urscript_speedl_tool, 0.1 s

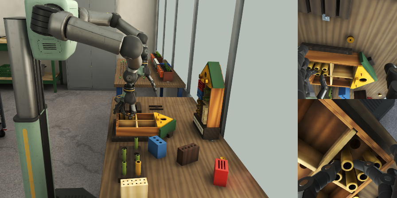R -101 573 1328, -6 100 5, -78 -8 63, 17, tips 0 -18 144, 23 78 145, 0 16 146, -23 79 145. L -17 478 1531, 4 95 -30, 99 0 15, 126, tips 0 75 145, 23 -74 147, 0 -74 147, -23 -74 147. Base. Camera 659, 1 33 94, 100 -4 0

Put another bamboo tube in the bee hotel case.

speedl(in_tool([0.000, 0.000, 0.000, 0.00, 0.00, 0.00]), a=5) # right
rq_move(218) # right
set_thumb([0.000, -0.071, 0.020]) # right
set_index([0.000, 0.000, 0.000]) # right
set_middle([0.000, 0.101, 0.031]) # right
set_ring([0.000, 0.000, 0.000]) # right
speedl(in_tool([0.000, 0.000, 0.000, 0.00, 0.00, 0.00]), a=5) # left
rq_move(0) # left
set_thumb([0.000, 0.000, 0.000]) # left
set_index([0.000, 0.000, 0.000]) # left
set_middle([0.000, 0.000, 0.000]) # left
set_ring([0.000, 0.000, 0.000]) # left
set_base([0.000, 0.000, 0.00])
